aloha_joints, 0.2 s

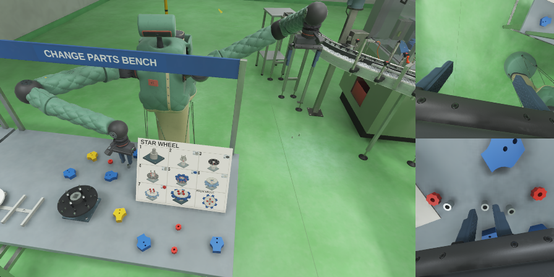R joints 98 40 -103 117 -88 80 90, 665 -85 52, 0 0 -100, -23 -97 0, 29. L joints 35 119 -11 98 119 -112 2, 418 739 514, 0 0 -100, 0 -100 0, 110. Torso joints 582. Base. Camera 1503 354 970, -75 -2 -66, -5 100 3
[0.611, 2.082, -0.186, 1.710, 2.084, -1.946, 0.033, 1.00, 1.708, 0.690, -1.789, 2.039, -1.542, 1.402, 1.568, 0.26, 0.582, 0.000, 0.000, 0.000]

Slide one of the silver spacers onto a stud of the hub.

[0.613, 2.082, -0.188, 1.711, 2.084, -1.946, 0.033, 1.00, 1.703, 0.689, -1.790, 2.038, -1.543, 1.400, 1.567, 0.26, 0.582, 0.000, 0.000, 0.000]
